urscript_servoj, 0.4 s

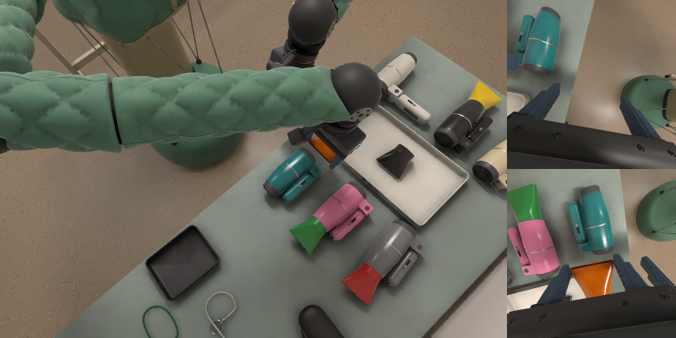R joints 111 23 -117 89 -68 81 -28, 820 -47 914, -11 -10 -99, -99 7 10, 69. L joints 85 39 -84 116 94 -70 -17, 672 -12 894, -2 -42 -91, -100 5 0, 98. Torso joints 542. Camera 987 -311 1574, -34 19 -92, 70 71 -11
servoj([1.9429, 0.3966, -2.0403, 1.5616, -1.1785, 1.4132, -0.4859]) # right
rq_move(94) # right
servoj([1.4816, 0.6737, -1.4687, 2.0190, 1.6397, -1.2232, -0.3027]) # left
rq_move(28) # left
set_torso([0.542])

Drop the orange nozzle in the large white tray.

servoj([1.9161, 0.2315, -2.0159, 1.4353, -1.1909, 1.3899, -0.4295]) # right
rq_move(117) # right
servoj([1.4804, 0.6803, -1.4675, 2.0336, 1.6434, -1.2250, -0.2971]) # left
